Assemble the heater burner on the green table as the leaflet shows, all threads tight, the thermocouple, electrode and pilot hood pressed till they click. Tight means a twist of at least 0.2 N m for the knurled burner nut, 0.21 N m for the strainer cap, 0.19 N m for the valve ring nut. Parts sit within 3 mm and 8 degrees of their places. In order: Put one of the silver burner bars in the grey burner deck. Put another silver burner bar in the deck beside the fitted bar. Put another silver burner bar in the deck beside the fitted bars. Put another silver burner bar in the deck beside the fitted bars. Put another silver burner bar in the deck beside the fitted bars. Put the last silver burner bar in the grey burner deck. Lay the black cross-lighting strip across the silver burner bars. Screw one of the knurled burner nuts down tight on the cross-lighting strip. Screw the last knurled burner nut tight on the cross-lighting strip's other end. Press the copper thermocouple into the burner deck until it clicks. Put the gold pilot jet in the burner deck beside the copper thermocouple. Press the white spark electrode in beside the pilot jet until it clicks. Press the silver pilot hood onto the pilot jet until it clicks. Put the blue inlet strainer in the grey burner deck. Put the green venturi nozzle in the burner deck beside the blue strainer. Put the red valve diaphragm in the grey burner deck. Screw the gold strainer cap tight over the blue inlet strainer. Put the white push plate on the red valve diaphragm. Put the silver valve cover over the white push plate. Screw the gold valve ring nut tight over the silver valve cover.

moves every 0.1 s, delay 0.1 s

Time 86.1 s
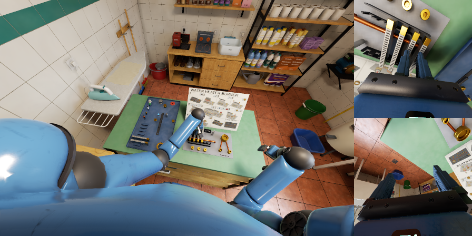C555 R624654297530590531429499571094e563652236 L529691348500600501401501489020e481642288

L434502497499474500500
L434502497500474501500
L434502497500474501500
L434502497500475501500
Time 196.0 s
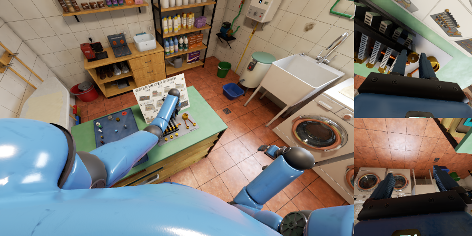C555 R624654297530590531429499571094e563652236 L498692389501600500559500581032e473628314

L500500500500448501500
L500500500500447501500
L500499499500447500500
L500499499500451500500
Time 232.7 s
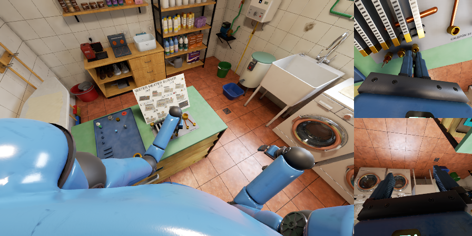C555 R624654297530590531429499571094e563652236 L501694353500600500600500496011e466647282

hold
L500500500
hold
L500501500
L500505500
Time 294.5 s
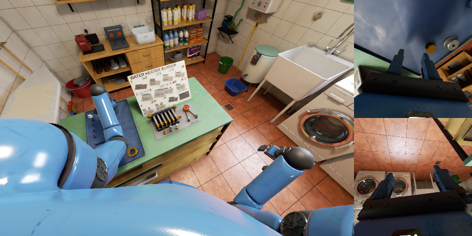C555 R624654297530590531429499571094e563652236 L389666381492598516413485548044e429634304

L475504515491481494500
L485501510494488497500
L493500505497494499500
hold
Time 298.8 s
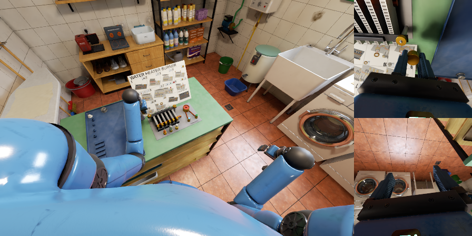C555 R624654297530590531430500571094e563652236 L450656369498595531405508471028e453647286

L571500496499488490500
L571501498498488490500
L570504500496488491500
L570508502493488492500
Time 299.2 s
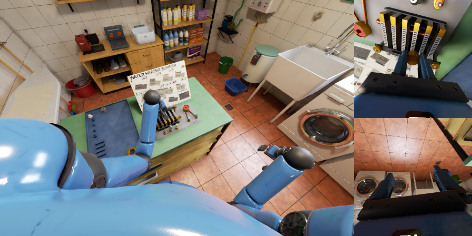C555 R624654297530590531430500571094e563652236 L480656367506595530413520455028e461646286

L570514503489488496500
L568520503485488500500
L558520503484489503500
L546518503486491505500
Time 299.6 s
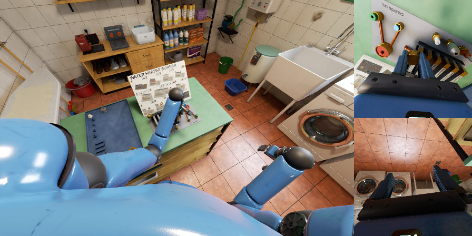C555 R624653297530590531430500571094e563652236 L510662368507599516424515437028e474640295

L531512503490494504500
L516506501495497502500
L506502500
hold
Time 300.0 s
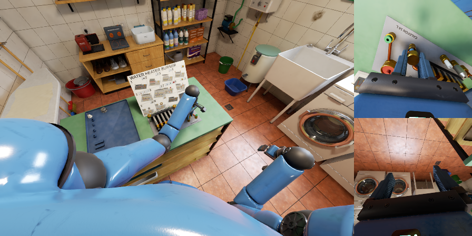C555 R624654297530590531429500571094e563652236 L524668369500600500430500428028e483632303

hold
hold
hold
hold
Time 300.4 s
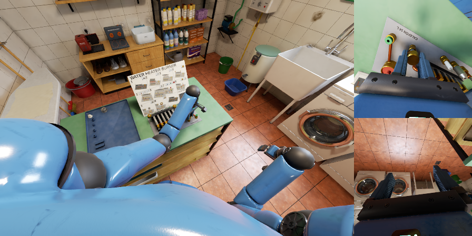C555 R624654297530590531429499571094e563652236 L524668369500600500430500428028e484632304

L500504500
L500509500
L500512500
L500511500
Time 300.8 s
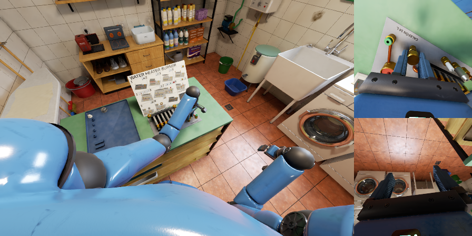C555 R624654297530590531429499571094e563652236 L524670369500600500430500428028e484632303

L500508500
L500504500
hold
hold
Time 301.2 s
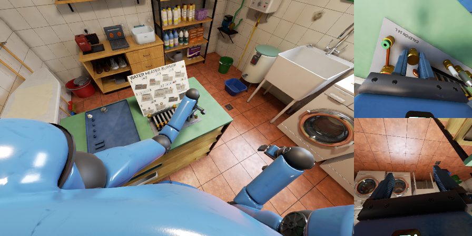C555 R624654297530590531429499571094e563652236 L525674369500600500430500428028e483633303

L499500500500515500500
L499500500500531500500
L499500500500543500500
L499500500500551500500
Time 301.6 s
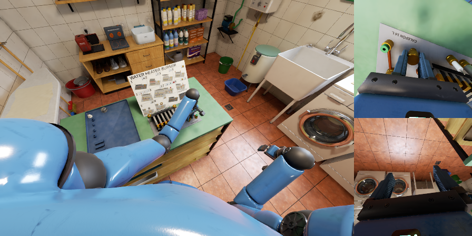C555 R624654297530590531429499571094e563652236 L524674369500600500416500446028e483633303

L500500500500554500500
L500500501500555500500
L500500501500555500500
L500500500500555500500
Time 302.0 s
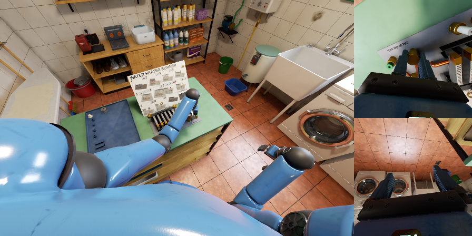C555 R624654297530590531429499571094e563652236 L524674369500600500401500513028e483633303

L500500500500555500500
L500500500500555500500
L500500500500555500500
L500500500500555500500
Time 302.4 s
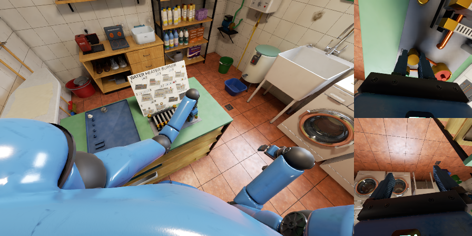C555 R624654297530590531429499571094e563652236 L524674369500600500452500588028e483633303

L500500500500555500500
L500500500500555500500
L500500500500555500500
L500500500500555500500
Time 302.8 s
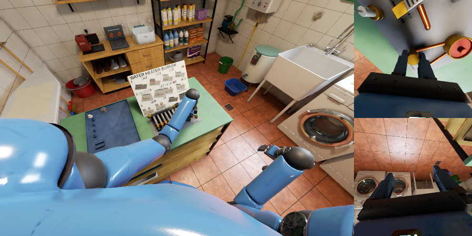C555 R624654297530590531429499571094e563652236 L524674369500600500533500595028e483633303

L500500500500555500500
L500500500500555500500
L500500500500554500500
L500500500500554500500
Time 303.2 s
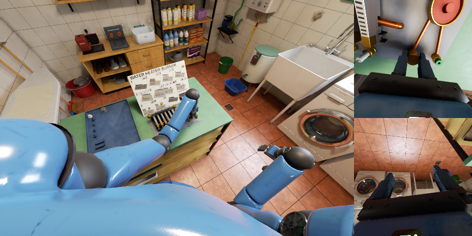C555 R624654297530590531429499571094e563652236 L524674369500600500592500539028e483633303

L500500499500548500500
L500500499500539500500
L500500499500523500500
L500500499500508500500
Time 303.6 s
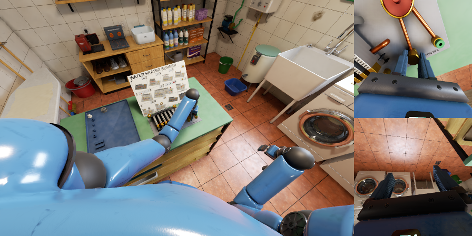C555 R624654297530590531429499571094e563652236 L525674369500600500595500469028e483633303

hold
hold
L499500500500500500510
L499500500500500500508
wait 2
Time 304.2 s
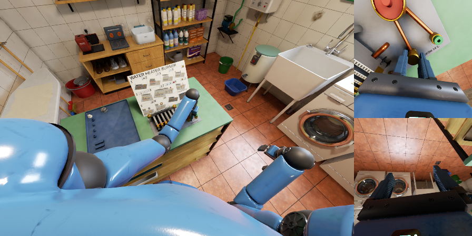C555 R624654297530590531429499571094e563652236 L524674369500600500593500463028e483633303

hold
hold
L501499499500491500500
L501499499500476500500
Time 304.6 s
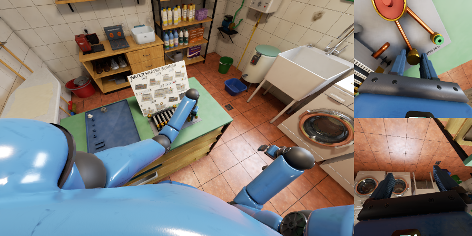C555 R624654297530590531429500571094e563652236 L524674369500600500593500464036e483633303

L500500500500461500500
L500500500500450500500
L500500500500444500500
L500499500500441500500
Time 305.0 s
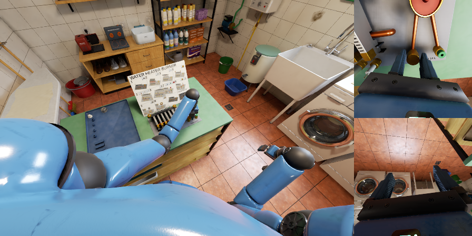C555 R624654297530590531429499571094e563652236 L525674369500600500596500527036e483633303

L500499500500442500500
L500499500500442500500
L500500500500441500500
L500500500500442500500
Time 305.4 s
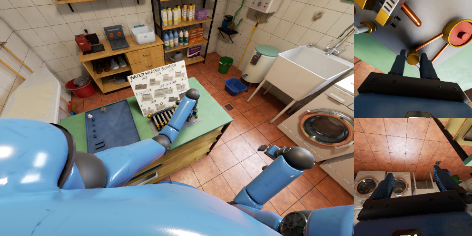C555 R624654297530590531429499571094e563652236 L525674369500600500540500592036e483633303

L500500500500442500500
L500500500500442500500
L500500499500442500500
L500499499500441500500
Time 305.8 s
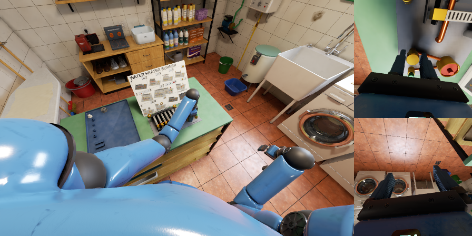C555 R624654297530590531429499571094e563652236 L525674369500600500454500589036e483633303

L499499500500441500500
L500500500500442500500
L500500500500442500500
L500500500500441500500
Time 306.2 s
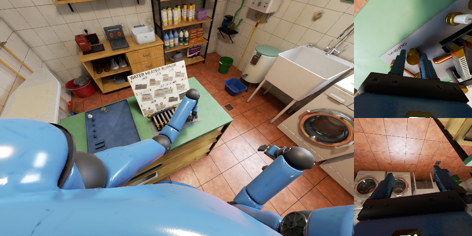C555 R624654297530590531429499571094e563652236 L525674369500600500402500520036e483633303

L500500500500441500500
L500500500500442500500
L500499500500442500500
L499499500500442500500
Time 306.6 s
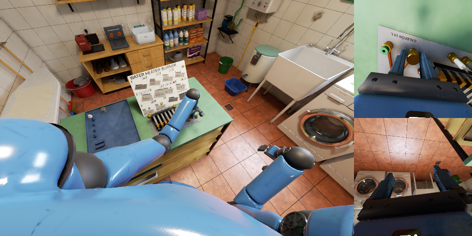C555 R624654297530590531429499571094e563652236 L525674369500600500423499437036e483633303

L499500499500442500500
L500500499501442500500
L500500500501441500500
L500500500500441500500
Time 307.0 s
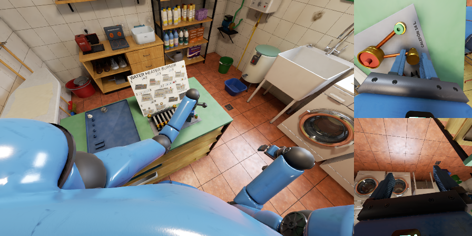C555 R624654297530590531429499571094e563652236 L524674369500600500500500400036e483633303

L500500500500446500500
L500499500500453500500
L500499500500467500500
L500500500500485500500
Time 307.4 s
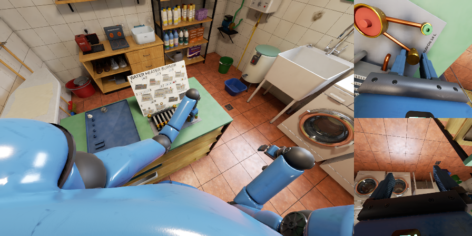C555 R624654297530590531429499571094e563652236 L524674369500600500569500428036e483633303

hold
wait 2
L500499500500500500464
hold
hold
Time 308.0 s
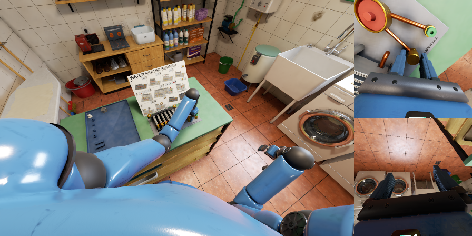C555 R624654297530590531429499571094e563652236 L524674369500600500575500433036e483633303

hold
hold
hold
L500500500500509500500
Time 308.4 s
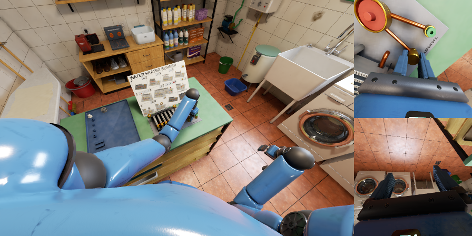C555 R624654297530590531429499571094e563652236 L525674369500600500574500433028e483633303

L500500500500524500500
L500500500500539500500
L500500500500550500500
L499500500500556500500
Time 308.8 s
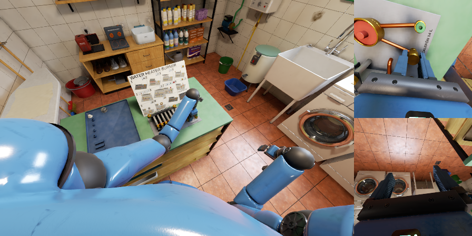C555 R624654297530590531429499571094e563652236 L525674369500600500539500408028e483633303

L499500500500558500500
L499500500500558500500
L500500500500559500500
L500500500500559500500
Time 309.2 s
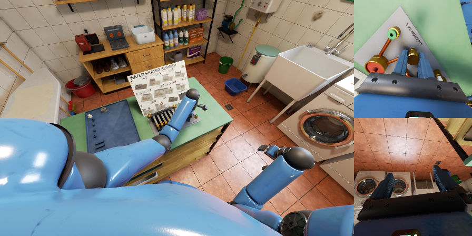C555 R624654297530590531429499571094e563652236 L524674369500600500454500411028e483633303

L500500500500558500500
L500500500500558500500
L500500500499559500500
L500500500499559500500
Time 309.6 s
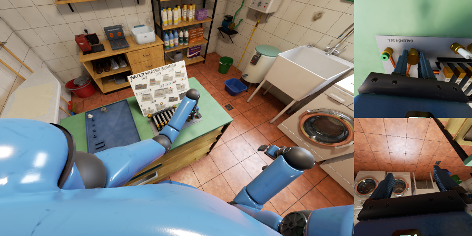C555 R624654297530590531429499571094e563652236 L525674369500600500402500480028e483633303

L500500500500558500500
L500500500500558500500
L500500500500559500500
L500500500500559500500
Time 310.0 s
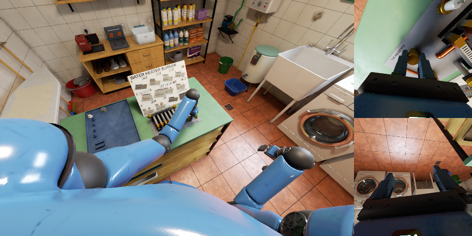C555 R624654297530590531429499571094e563652236 L525674369500600500423500563028e483633303

L500500500500558500500
L500500500500558500500
L500500500500559500500
L500500500500559500500
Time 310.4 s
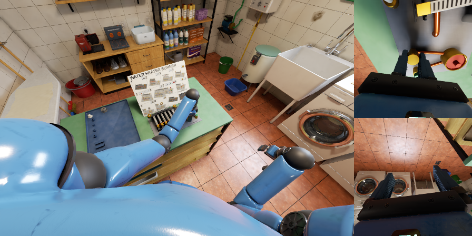C555 R624654297530590531429499571094e563652236 L524674369500600500500500600028e483633303

L500500500500558500500
L500500500500558500500
L500500500500559500500
L500500500500559500500
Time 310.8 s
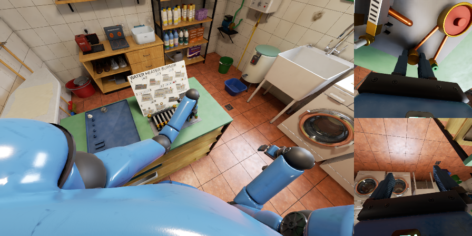C555 R624654297530590531429499571094e563652236 L524674369500600500578500563028e483633303

L500500500500558500500
L500500500500554500500
L500500500500547500500
L500500500500533500500
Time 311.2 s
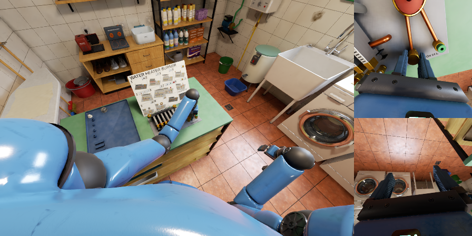C555 R624654297530590531429499571094e563652236 L525674369500600500599500484028e483633303

L500500500500516500500
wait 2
L500500500500500500510
L500500500500500500508
hold
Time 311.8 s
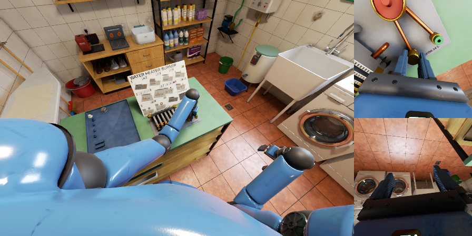C555 R624654297530590531429499571094e563652236 L525674369500600500593500462028e483633303

hold
hold
hold
L500500499500497500500
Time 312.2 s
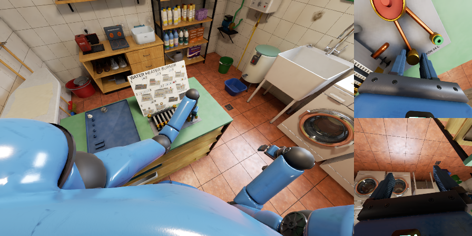C555 R624654297530590531429499571094e563652236 L525675369500600500593500462036e483633303

L499500499500484500500
L500499500500468500500
L500499500500455500500
L500500500500446500500
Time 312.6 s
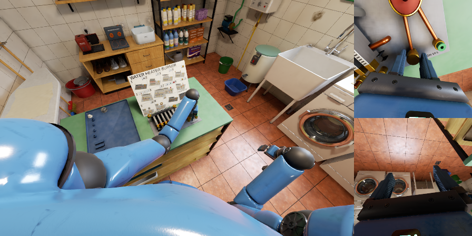C555 R624654297530590531429499571094e563652236 L525674369500600500600500496036e483633303

L500500500500442500500
L500500500500441500500
L500499500500442500500
L500499500500442500500
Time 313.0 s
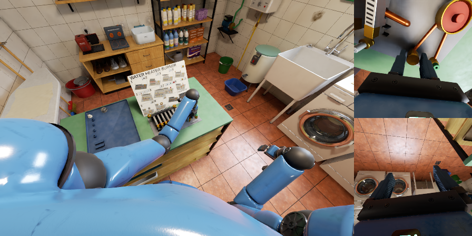C555 R624654297530590531429499571094e563652236 L525675369500600500567499574036e483633303

L500500500500442500500
L500500500500442500500
L500500499499442500500
L500499500499442500500
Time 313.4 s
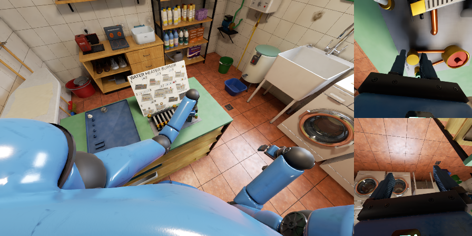C555 R624654297530590531429499571094e563652236 L525675369500600501496499600036e483633303

L499499500500441500500
L499500500500441500500
L500500499500442500500
L500500500500442500500
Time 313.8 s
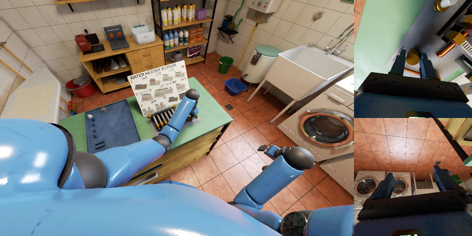C555 R624654297530590531429499571094e563652236 L524675369500600500414500551036e483633303

L500500500500442500500
L500500500500442500500
L500499500500442500500
L500499500500441500500
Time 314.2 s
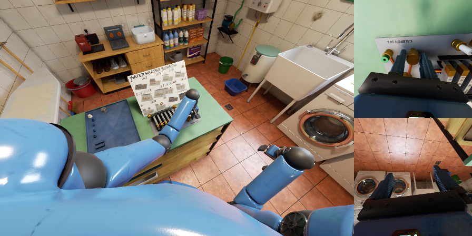C555 R624654297530590531429499571094e563652236 L524675369500600500406500466036e483633303

L500500500500441500500
L500500499500442500500
L500500499500442500500
L500500500500442500500
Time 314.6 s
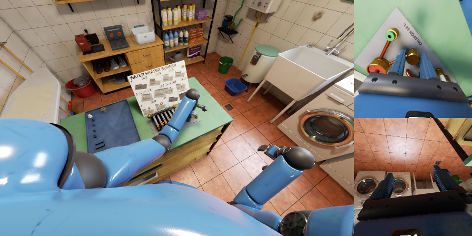C555 R624654297530590531429499571094e563652236 L524674369500600500468500405036e483633303

L500500500500442500500
L500499500500443500500
L500499500500448500500
L500500500500458500500
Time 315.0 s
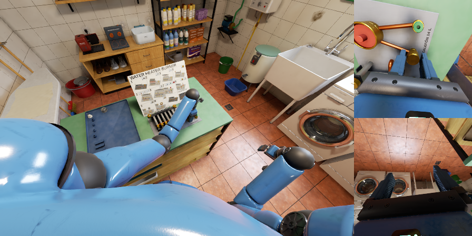C555 R624654297530590531429499571094e563652236 L525675369500600500551500414036e483633303

L500500500500476500500
hold
hold
hold
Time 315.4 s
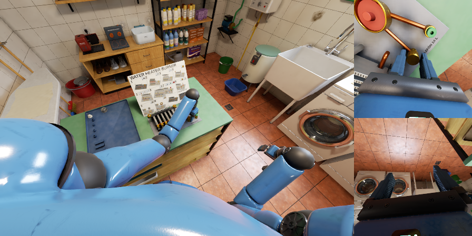C555 R624654297530590531429499571094e563652236 L525675369500600500575499433036e483633303

L500500500500500500464
hold
hold
hold
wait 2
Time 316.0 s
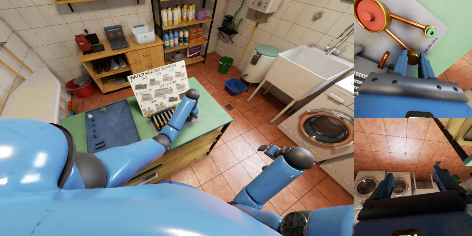C555 R624654297530590531429499571094e563652236 L525675369500600499575499433028e483633303

L499499500501509500500
L499499500501524500500
L499499500500539500500
L499499500500550500500
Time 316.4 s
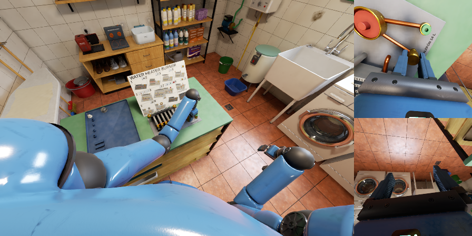C555 R624654297530590531429499571094e563652236 L524675369500600500556500417028e483633303

L499499500500556500500
L499499500500558500500
L499499500500559500500
L499499500500559500500
